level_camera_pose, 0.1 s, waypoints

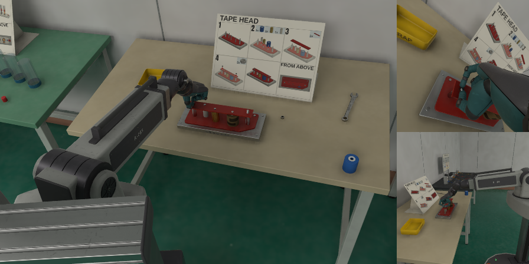R -110 976 1106, -1 100 -2, 51 2 86, 0, tips 16 37 104, 25 56 103, 7 33 72, -8 29 66, -17 31 59. Base. Camera 1058, -7 71 70, 100 10 0
R472744527499600498551502586000t500500500i500500500m500500500r500500500l500500500 B500500500

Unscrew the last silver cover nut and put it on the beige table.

R472744527499600499490501600000t502508494i496491495m500500498r500500497
